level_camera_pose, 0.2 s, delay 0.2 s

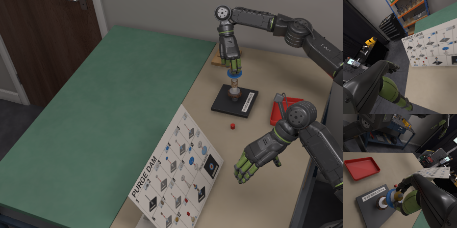R 120 1267 1509, 0 100 0, 14 0 -99, 25, tips 15 27 124, 24 69 126, 6 64 124, -10 43 56, -22 42 51. L 131 1095 860, 0 100 0, 98 0 21, 96, tips 15 12 123, 21 -106 124, 4 -106 125, -13 -107 122, -28 -104 102. Base. Camera 1459, -7 70 71, 99 10 0
R530817627500600500514500401025t500500500i500500500m500500500r500500500l500500500 L533774465500600500598500521096t500500500i500500500m500500500r500500500l500500500 B500500500

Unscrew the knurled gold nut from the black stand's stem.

R531817627500600500434500425029t500499500i500502500m500502500l501499500
